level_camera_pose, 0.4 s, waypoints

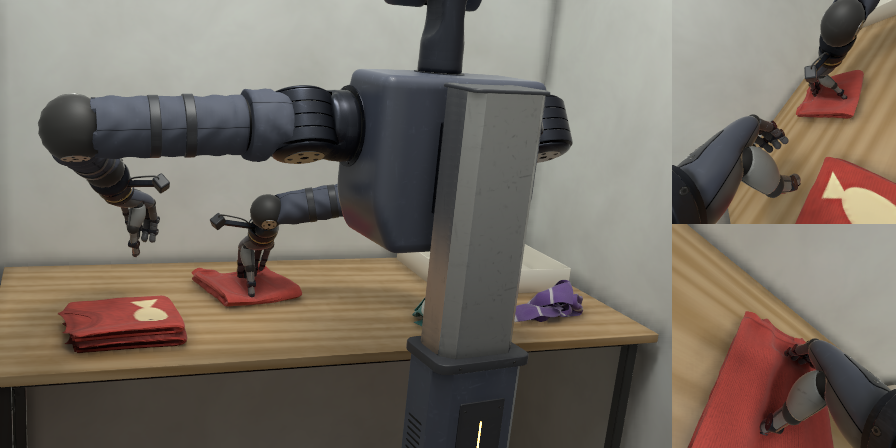R -158 591 1739, 0 100 2, -28 -2 96, 96, tips 15 -11 123, 21 106 124, 4 107 125, -12 107 121, -27 102 103. L -352 457 1548, 3 98 17, -20 18 -96, 49, tips 15 -15 125, 21 -79 126, 4 -79 126, -13 -80 122, -28 -82 109. Base. Camera 610, 2 24 97, 100 -7 0
R460648685500600502472498596096t500500500i500500500m500500500r500500500l500500500 L412614637503598517480518404049t500500500i500500500m500500500r500500500l500500500 B500500500

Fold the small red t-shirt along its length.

R463648682499600501456499590096t500502500i500499500m499498501l499503498 L412614637503598517480518404050
